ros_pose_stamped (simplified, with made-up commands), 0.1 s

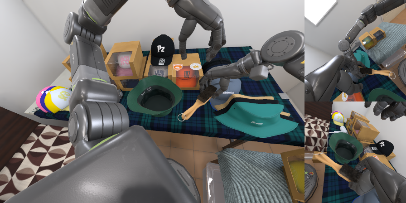R 436 186 193, -18 -3 -98, -18 98 0, 30, tips 16 23 124, 19 69 126, 3 68 125, -12 64 122, -28 64 109. L 366 235 373, 2 1 -100, -63 77 -1, 51, tips 15 -14 124, 21 -80 126, 4 -80 125, -12 -81 122, -27 -83 109. Camera 116 66 556, 25 53 -81, 80 -58 -13
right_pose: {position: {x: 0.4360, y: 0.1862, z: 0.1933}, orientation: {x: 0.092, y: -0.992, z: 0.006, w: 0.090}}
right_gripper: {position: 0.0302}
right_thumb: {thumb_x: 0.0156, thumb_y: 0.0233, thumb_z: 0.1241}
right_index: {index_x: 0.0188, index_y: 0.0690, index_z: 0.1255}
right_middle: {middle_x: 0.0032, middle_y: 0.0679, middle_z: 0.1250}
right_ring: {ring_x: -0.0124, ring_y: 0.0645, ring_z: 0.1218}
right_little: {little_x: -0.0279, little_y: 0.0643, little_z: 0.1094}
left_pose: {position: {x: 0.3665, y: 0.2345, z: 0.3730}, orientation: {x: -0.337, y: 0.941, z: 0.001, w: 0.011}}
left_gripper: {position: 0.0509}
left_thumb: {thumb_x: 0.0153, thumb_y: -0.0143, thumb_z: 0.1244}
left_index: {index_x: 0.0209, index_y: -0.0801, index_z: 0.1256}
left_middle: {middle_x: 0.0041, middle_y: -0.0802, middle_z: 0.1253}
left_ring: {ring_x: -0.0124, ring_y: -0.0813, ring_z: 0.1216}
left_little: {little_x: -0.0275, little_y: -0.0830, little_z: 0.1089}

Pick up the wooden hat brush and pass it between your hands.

right_pose: {position: {x: 0.4439, y: 0.1710, z: 0.2321}, orientation: {x: 0.101, y: -0.991, z: 0.007, w: 0.090}}
right_gripper: {position: 0.0153}
right_thumb: {thumb_x: 0.0161, thumb_y: 0.0674, thumb_z: 0.1040}
right_index: {index_x: 0.0200, index_y: 0.0403, index_z: 0.1146}
right_middle: {middle_x: 0.0043, middle_y: 0.0551, middle_z: 0.1199}
right_ring: {ring_x: -0.0115, ring_y: 0.0573, ring_z: 0.1191}
right_little: {little_x: -0.0277, little_y: 0.0650, little_z: 0.1094}
left_pose: {position: {x: 0.3584, y: 0.1955, z: 0.3638}, orientation: {x: -0.254, y: 0.967, z: 0.002, w: 0.014}}
left_gripper: {position: 0.0511}
left_thumb: {thumb_x: 0.0154, thumb_y: -0.0136, thumb_z: 0.1244}
left_index: {index_x: 0.0209, index_y: -0.0803, index_z: 0.1256}
left_middle: {middle_x: 0.0041, middle_y: -0.0801, middle_z: 0.1254}
left_ring: {ring_x: -0.0124, ring_y: -0.0811, ring_z: 0.1216}
